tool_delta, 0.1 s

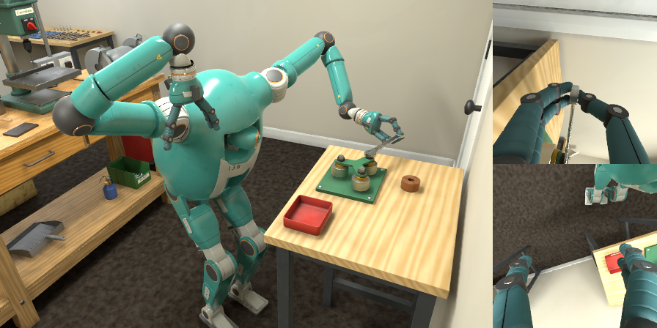R -161 430 910, 0 100 0, 70 0 71, 126, tips 0 -75 146, 12 74 147, -12 74 147. L 515 651 1287, 62 11 -78, 11 -99 -5, 0, tips 0 5 143, 12 -10 147, -12 -12 147. Base. Camera 1591, -3 50 87, 100 5 0

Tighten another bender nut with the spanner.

R500500500 L499500505500497500500t500471479i500521490m500525487
